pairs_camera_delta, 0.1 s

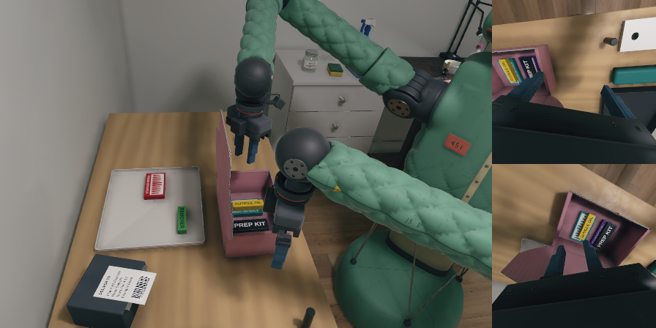R -3 -24 899, -9 81 58, 70 47 -54, 34. L 67 144 685, -11 76 64, -16 62 -77, 110. Base. Camera 702, 8 -79 -61

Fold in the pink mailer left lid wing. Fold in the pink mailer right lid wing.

R: position x=-1 y=-22 z=+0 rotation rx=+0.6 ry=-5.8 rz=-4.7 | L: position x=-13 y=-10 z=-4 rotation rx=-0.5 ry=+7.4 rz=+6.1 | base forward=+0 left=+0 turn_left=+0.0
